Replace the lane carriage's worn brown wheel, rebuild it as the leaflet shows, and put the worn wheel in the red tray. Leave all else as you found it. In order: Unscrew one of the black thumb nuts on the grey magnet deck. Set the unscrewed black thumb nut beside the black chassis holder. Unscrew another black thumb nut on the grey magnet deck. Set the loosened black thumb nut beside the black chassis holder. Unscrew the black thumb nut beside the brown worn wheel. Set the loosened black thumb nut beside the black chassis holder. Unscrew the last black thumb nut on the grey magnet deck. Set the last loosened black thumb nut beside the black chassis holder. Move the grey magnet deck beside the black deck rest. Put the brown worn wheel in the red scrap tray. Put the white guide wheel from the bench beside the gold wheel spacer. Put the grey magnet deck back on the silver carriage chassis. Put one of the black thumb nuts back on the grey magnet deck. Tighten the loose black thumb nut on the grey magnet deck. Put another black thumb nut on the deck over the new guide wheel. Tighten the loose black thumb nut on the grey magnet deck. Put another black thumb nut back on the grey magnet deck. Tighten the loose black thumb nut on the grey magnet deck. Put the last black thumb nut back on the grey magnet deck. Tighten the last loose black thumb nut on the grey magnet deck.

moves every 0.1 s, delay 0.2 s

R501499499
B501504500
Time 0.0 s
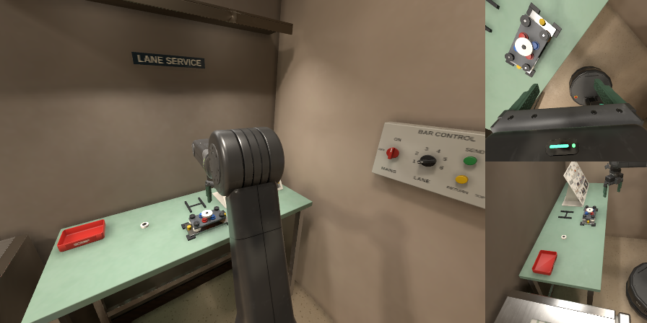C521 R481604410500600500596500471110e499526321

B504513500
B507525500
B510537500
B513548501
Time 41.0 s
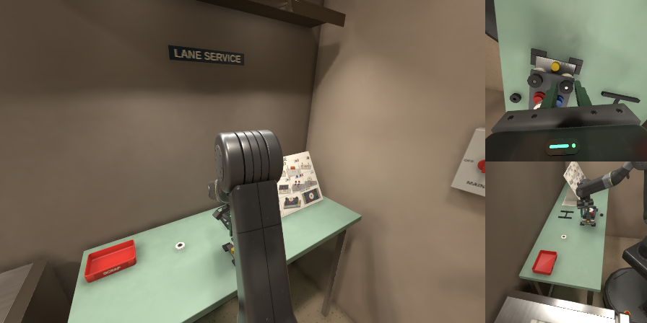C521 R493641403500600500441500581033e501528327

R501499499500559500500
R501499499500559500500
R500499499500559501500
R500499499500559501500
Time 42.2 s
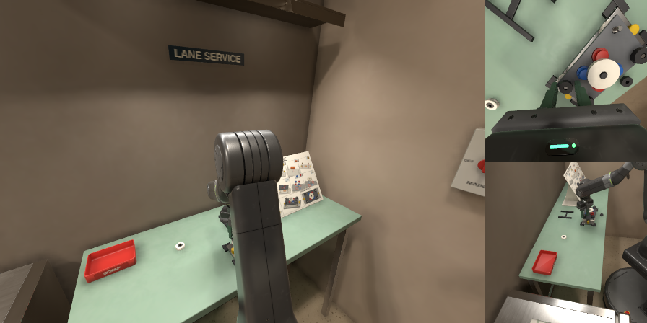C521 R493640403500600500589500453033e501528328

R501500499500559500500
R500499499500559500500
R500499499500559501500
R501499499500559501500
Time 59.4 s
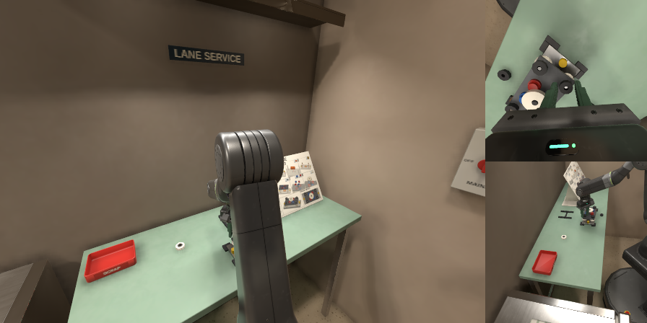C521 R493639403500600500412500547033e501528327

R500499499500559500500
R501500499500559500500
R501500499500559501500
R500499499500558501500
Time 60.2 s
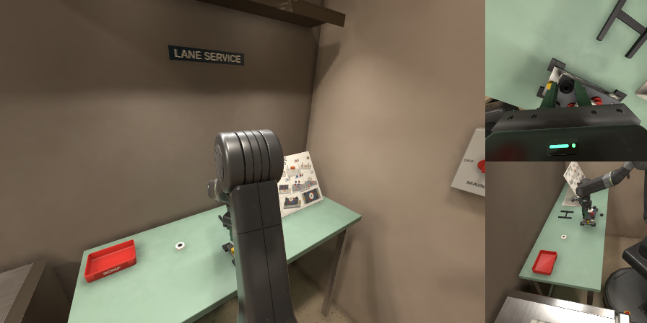C521 R493639403500600500564500576033e501528327

R500500499500559501500
R500500499500559500500
R500499499499558500467
R501499499500558501500
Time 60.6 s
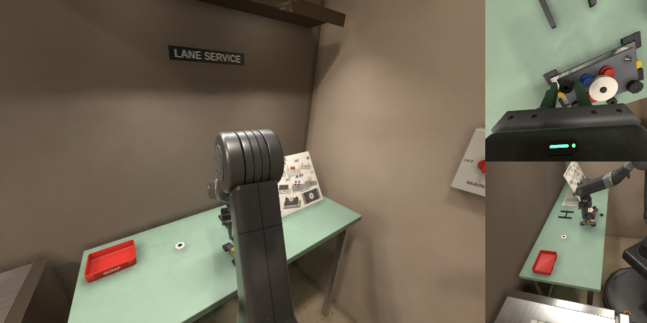C521 R493640403500600500600500497033e501528327

R501499499500555500500
R501499499500534500500
R501499499500506500500
R501499499500476500500
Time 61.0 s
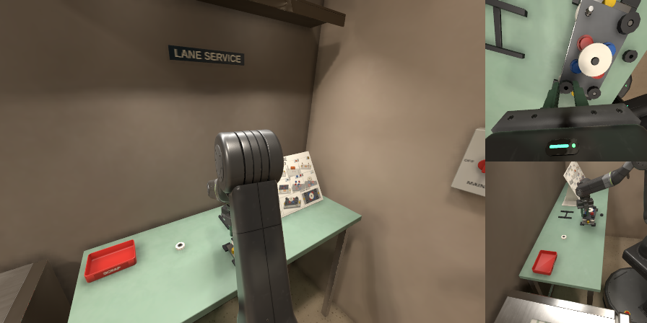C521 R493639403500600500573500432025e501528327

R501499499500453500500
R501499499500443500500
R501499499500441500500
R501499499500441500500
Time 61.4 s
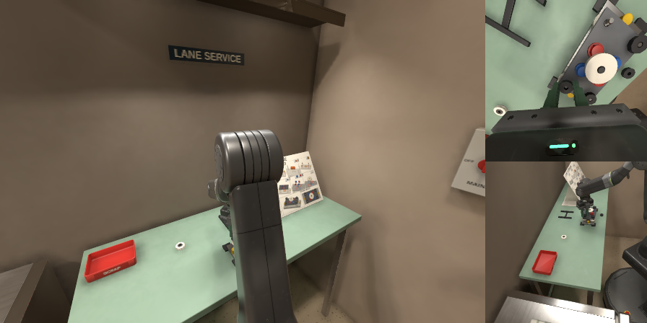C521 R493639403500600500598500483025e501528327

R500499499500441500500
R500499499501442500500
R500499499501442500500
R500499499500441500500
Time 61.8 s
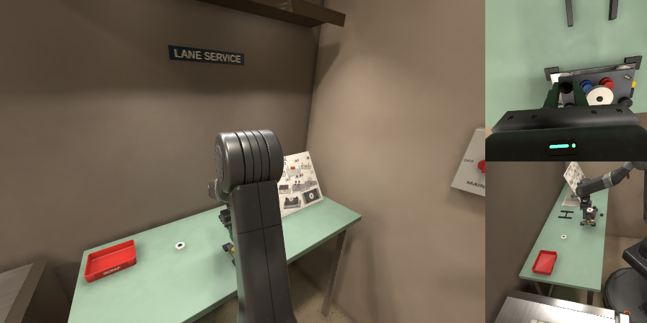C521 R493639403500600500575500566025e501528327

R500499499500441500500
R500499499501442500500
R500499499501442500500
R500499499501441500500
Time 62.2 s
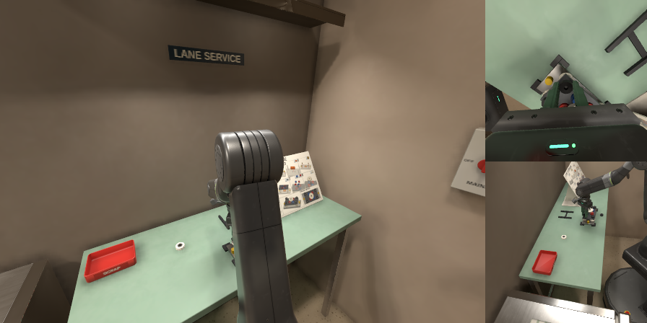C521 R493639403500600500497500600025e501528327

R500499499501441500500
R500499499501441500500
R501499499500442500500
R501499499500442500500
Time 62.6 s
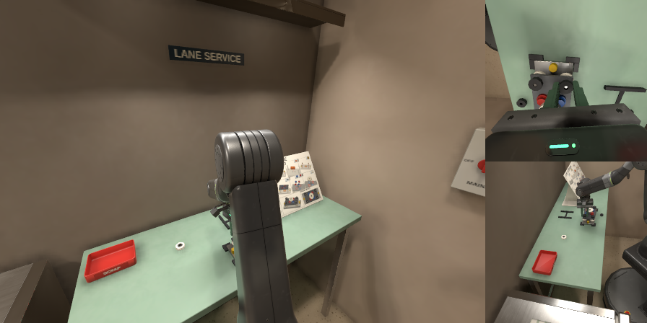C521 R492639403500600500420500560025e501528327

R501499499500445500500
R500497499500466500500
R500496499500488500500
hold
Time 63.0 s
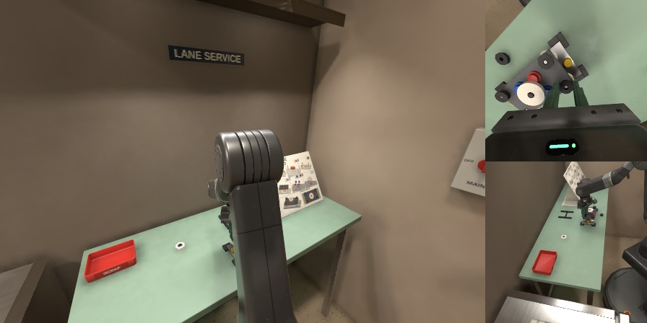C521 R493639403500600500400500492025e501528327

hold
R501499499
hold
R501498499500502500500
R500494499500511500500
R501489499500522500500
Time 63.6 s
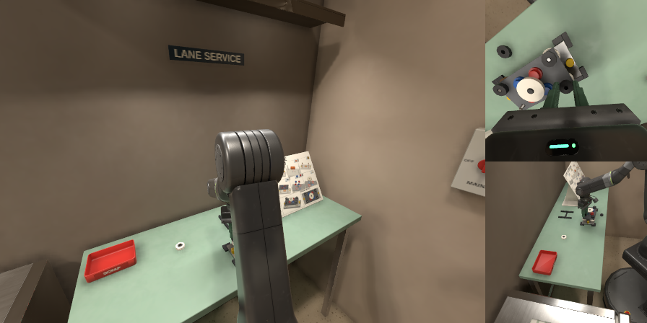C521 R493638403500600500400500491025e501528327

R504485496500534500500
R508484492500544500500
R517488485500548500500
R525495478500549500500
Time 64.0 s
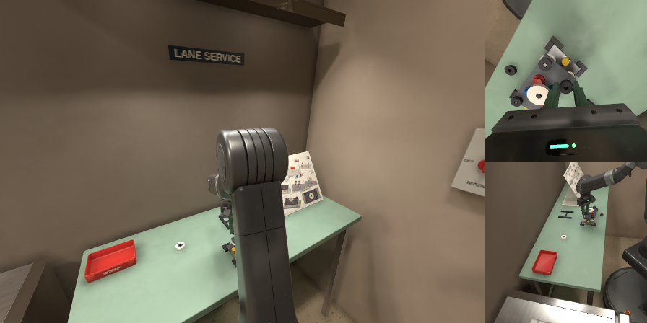C521 R494633402500600500408500539025e503526323

R529498474500550500500
R530499473500550500500
R530500473500549500500
R528501474499549500500
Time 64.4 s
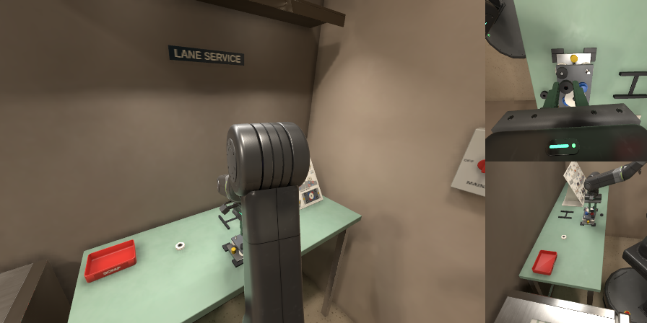C521 R506631392499600500459499591025e508522313

R523507479499549500500
R516516485499549499500
R508526492500549499500
R503532497500548500500
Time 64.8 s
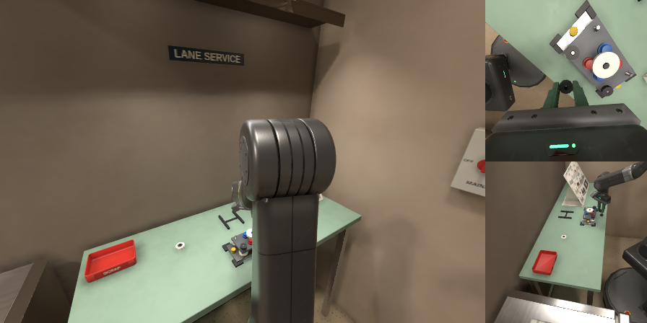C521 R516635383500600500532500595025e511521309

R500532500500544500500
R500528500500536500500
R500518499500522500500
R500509499500509500510
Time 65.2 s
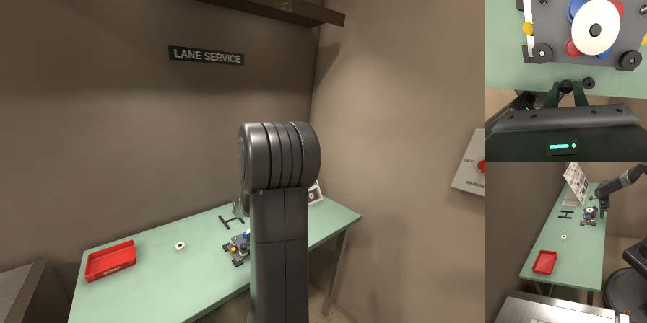C521 R516649382500600500583500556025e510523318

R500504499
hold
hold
hold
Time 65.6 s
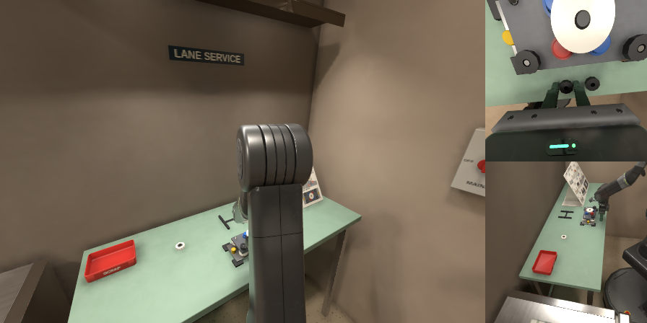C521 R516651382500600500587500549035e509524320

hold
R500493500501510501500
R500487500501523501500
R501480499500535500500
R501476499499544500497
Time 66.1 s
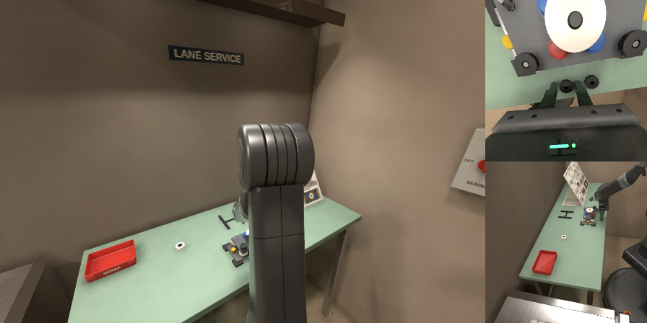C521 R516649382499600501594500534035e510523317

R500473499500548500500
R500473500500549500500
R501475501500549500500
R503479505500550501500
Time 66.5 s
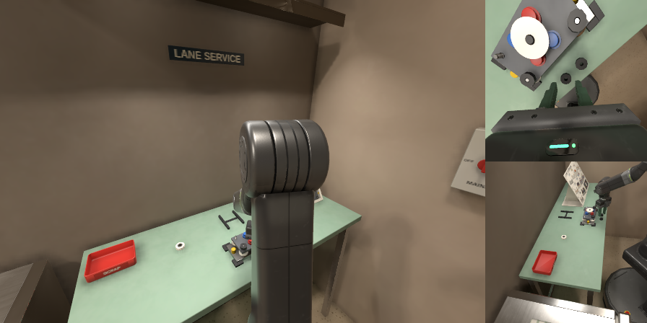C521 R516638382500600500594500465032e511521310

R507487514500550501500
R510494523499549500500
R512499528499549500500
R513500530500549500500
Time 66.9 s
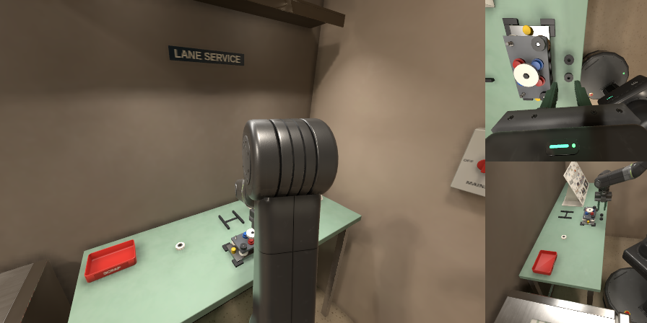C521 R519631388500600500544500410032e512521311

R513500530501549500500
R512500528501549500500
R510504524500549500500
R509509519500549500500
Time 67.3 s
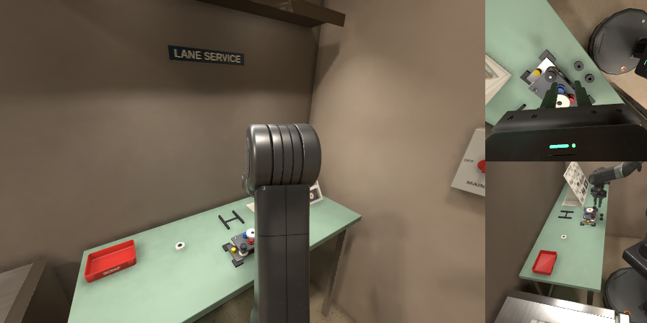C521 R524631401500600500472500404032e513525322

R505516510501549500500
R501520502501548500500
R500515499500539500500
R500508499500528500467
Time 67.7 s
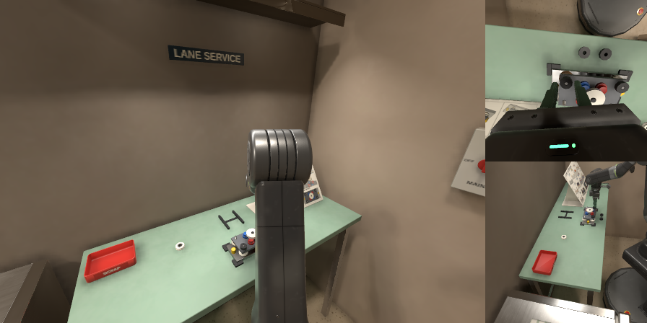C521 R527637405500600500414500449032e514527328

R500503499501515500500
R500501499500505500500
R501499499500501500500
hold
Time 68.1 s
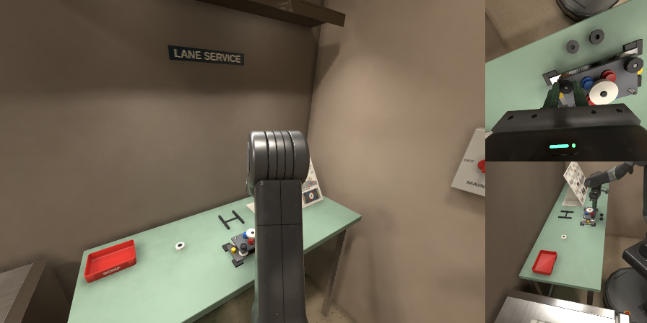C521 R527639405500600500404500473025e514528330

hold
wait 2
R500499499500475500500
R500499499500450500500
R500499499500441500500
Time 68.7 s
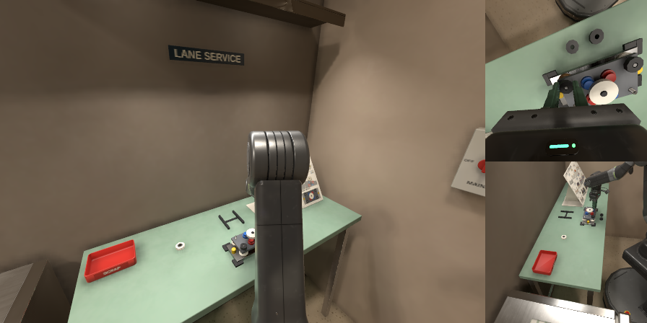C521 R527641406500600500405500469025e514529331

R501499499501441500500
R501499499501441500500
R501499499500441499500
R501499499501441499500
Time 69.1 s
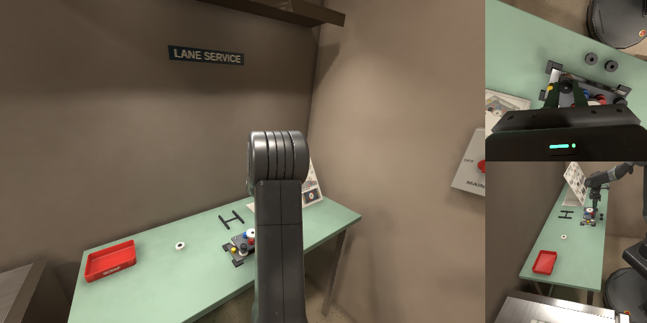C521 R527639405499600500463500407025e514528330

R501499499501441500500
R501499499500441500500
R501499499500441500500
R500499499501441500500
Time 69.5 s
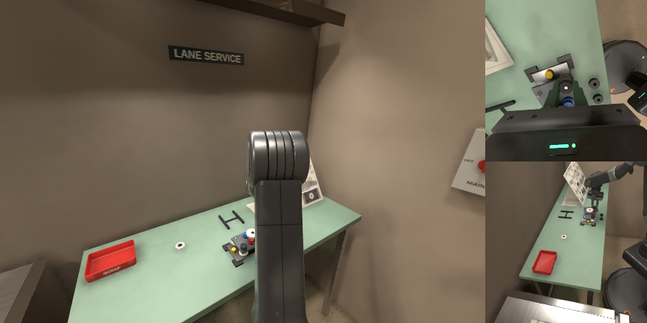C521 R527640406500600500549500413025e514529331

R500499499501441500500
R501499499500441500500
R501499499500441500500
R501499499500441500500
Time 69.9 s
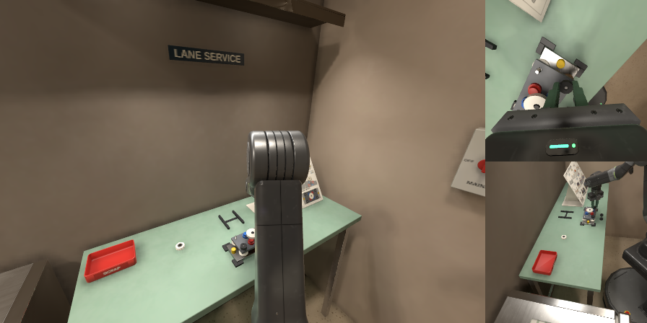C521 R527640406500600500599500484025e514529331

R501499499500441500500
R500499499501441500500
R500499499501441500500
R500499499501441499500
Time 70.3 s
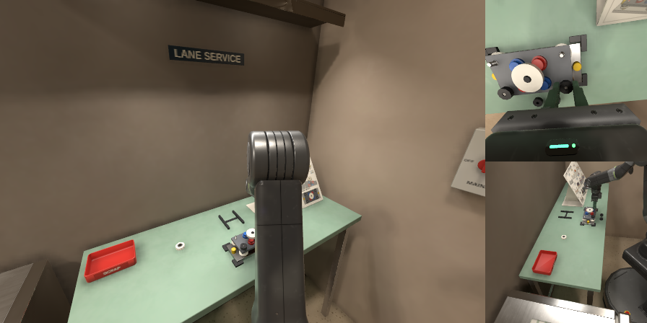C521 R527640406499600500574500567025e514529331

R501499499501441499500
R501499499501441500500
R500499499501441500500
R500499499501441500500
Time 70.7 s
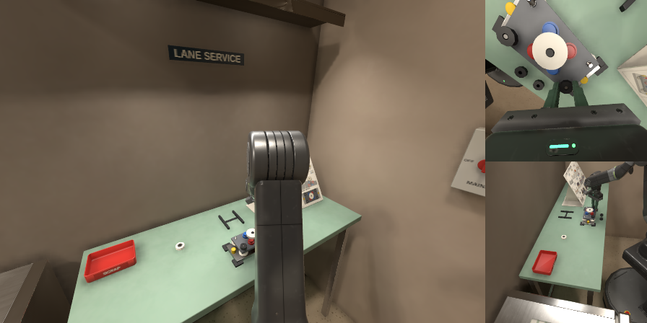C521 R527639405500600500495500600024e514528330

R500499499501441500500
R500499499501441500500
R500499499501445500510
R501499499500465500508
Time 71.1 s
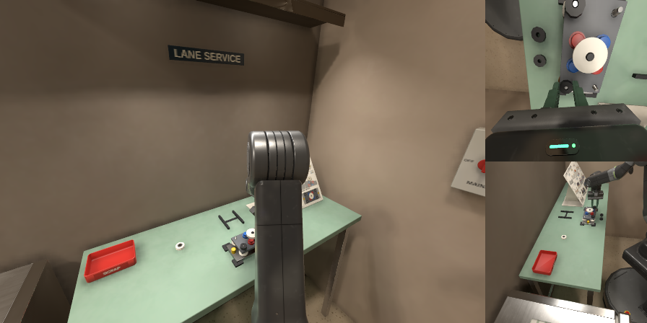C521 R527639405500600500419500558024e514528329

R501499499500486500500
hold
hold
hold
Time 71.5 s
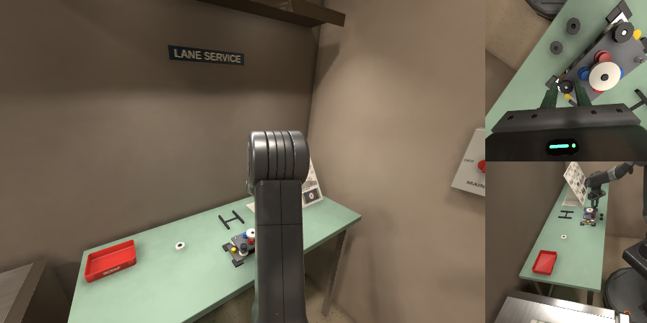C521 R527640406500600500402500518034e514529331

hold
hold
R500500499500525500500
R500500499500550500500
R500499499500558500500
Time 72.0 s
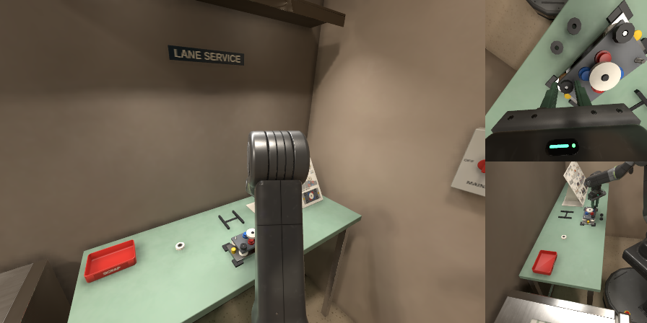C521 R527639405500600500403500523032e514528330

R500499499500558500500
R500499499500559500500
R500499499500559500500
R500499499500559500500
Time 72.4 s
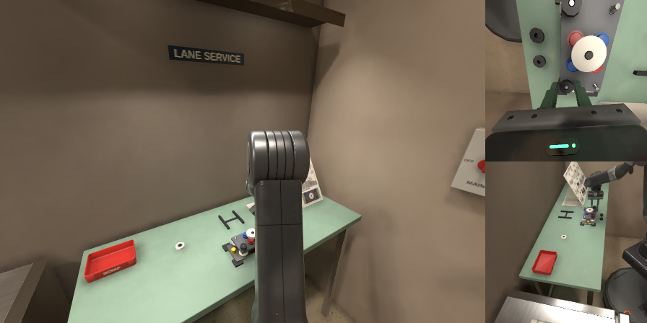C521 R527639405500600500455500590032e514528330

R500499499500559500500
R500499499500559500500
R500500499500559500500
R500500499500559500500
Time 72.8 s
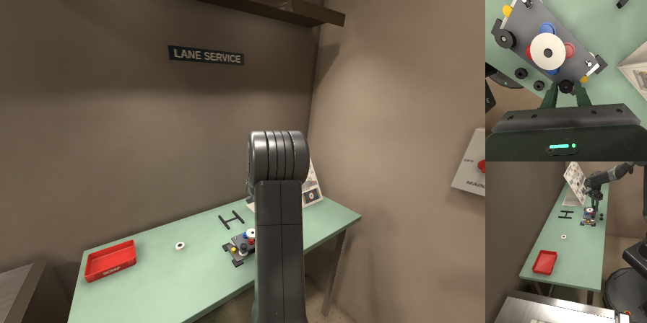C521 R527639405500600500542500591032e514528330

R500499499500559501500
R500499499500559501500
R500499499500559500500
R500499499500559500500
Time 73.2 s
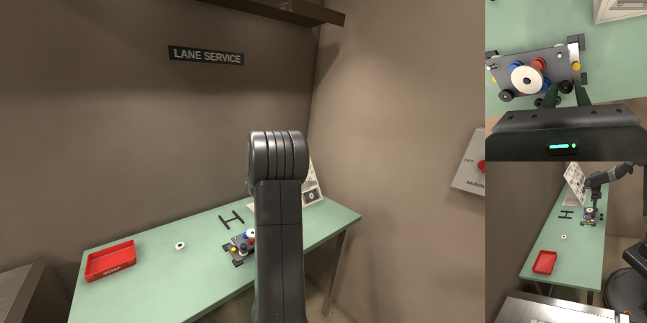C521 R527639405500600500597500524032e514528330

R500499499500559500500
R500500499500559500500
R500500499500559500500
R500499499500559500500
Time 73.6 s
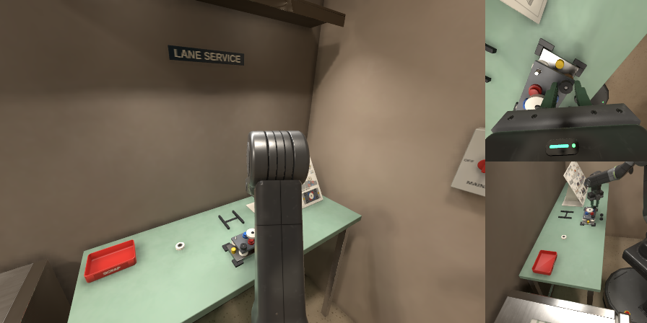C521 R527639405500600500579500439032e514528330

R500499499501559500500
R500499499501559500500
R500499499500559501500
R500499499500559501500
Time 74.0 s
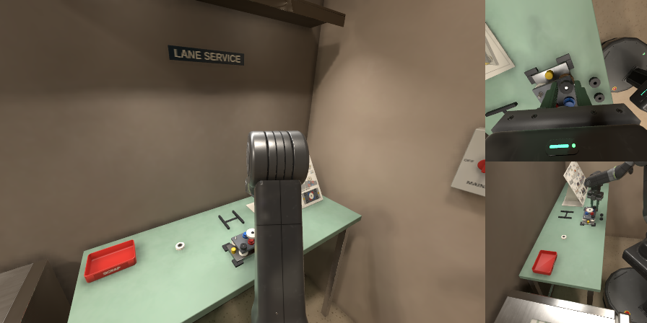C521 R527639405500600500502500400032e513528329

R501500499500559500467
R500499499500559500500
R500499499500555500500
R500499499500534500500
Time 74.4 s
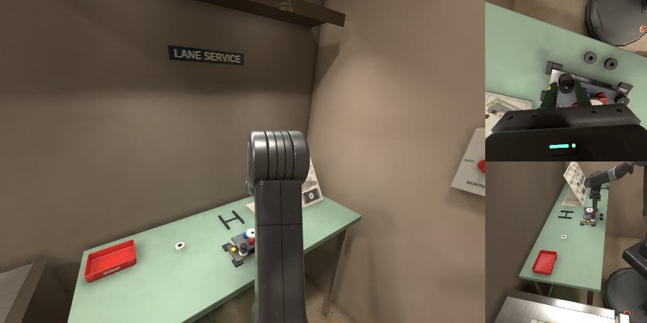C521 R527639405500600500423500436032e514528330

R500499499501507500500
R500499499501476500500
R500499499500452500500
R501499499500443499500
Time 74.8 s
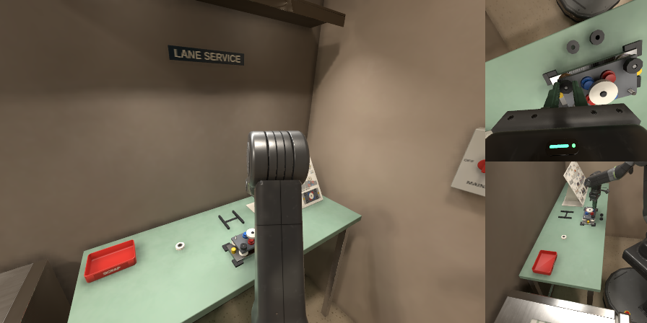C521 R527639405500600500406500465024e514528329

R501499499500442500500
R500499499500441500500
R500499499501441499500
R500499499501441500500
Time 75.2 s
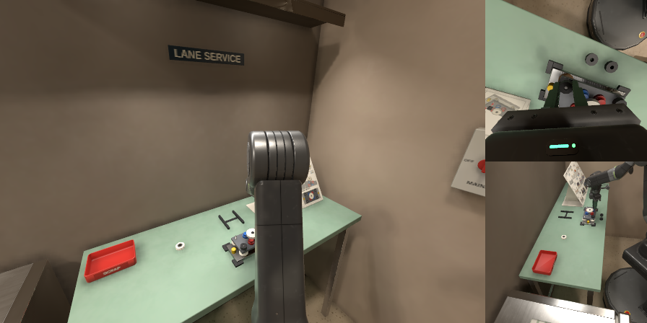C521 R527640406500600500464500407024e514529331

R500499499500441500500
R501499499501441500500
R501499499501441500500
R500499499501442500500
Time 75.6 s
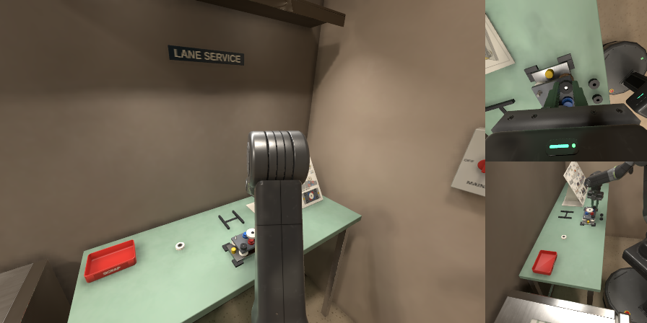C521 R527639405500600500551500414024e514528330

R500499499501442500500
R500499499501441500500
R500499499500441500500
R501499499501441499500
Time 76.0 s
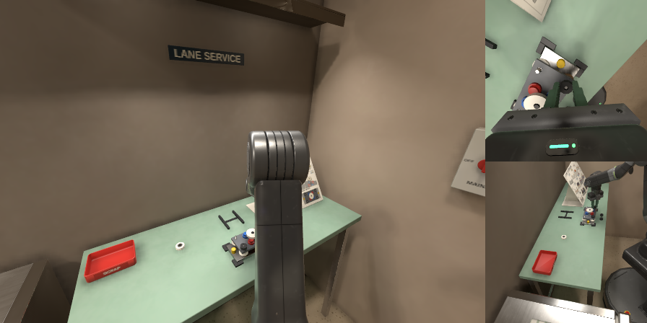C521 R527639405500600500599500485024e514528330

R501499499501441500500
R501499499500441500500
R500499499501441499500
R500499499501441499500
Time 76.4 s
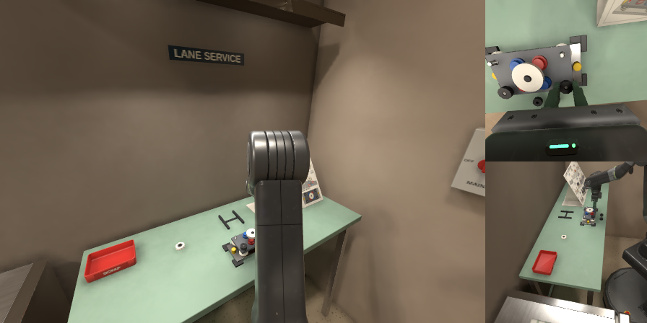C521 R527640406500600500574500568024e514529331

R500499499500441500500
R501499499500442500500
R501499499501442500500
R501499499501441500500
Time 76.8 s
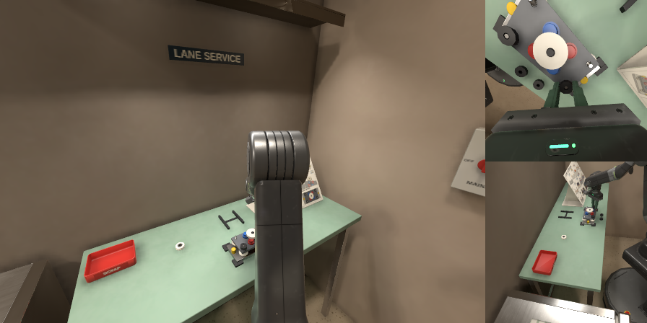C521 R527639405500600500494500600024e514528330

R500499499501441500500
R500499499501441500500
R500499499501445500510
R500499499501465500509
